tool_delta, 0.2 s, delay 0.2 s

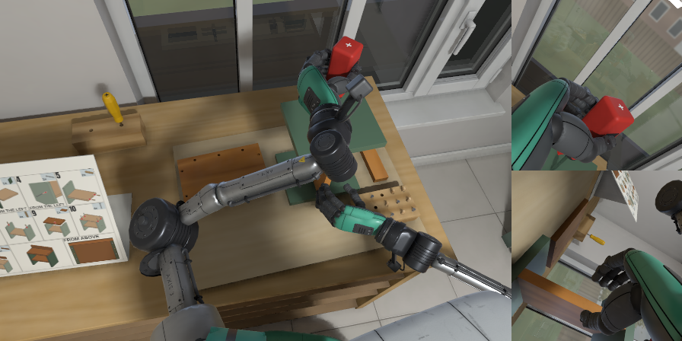R 193 736 369, -21 20 96, -98 1 -22, 45, tips 15 17 125, 21 77 126, 4 76 125, -12 77 122, -28 79 109. L 160 457 488, 62 23 75, 77 4 -64, 35, tips 20 -20 125, 22 -71 125, 5 -70 125, -12 -70 121, -26 -65 109. Base. Camera 880, 1 87 50, 100 -1 0

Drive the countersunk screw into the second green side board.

R501499502500501500501i500500500m500500500r500500500l500500500 L488502508497498498485t501453478i498527491m500515495r500505499l499502500 B500500500
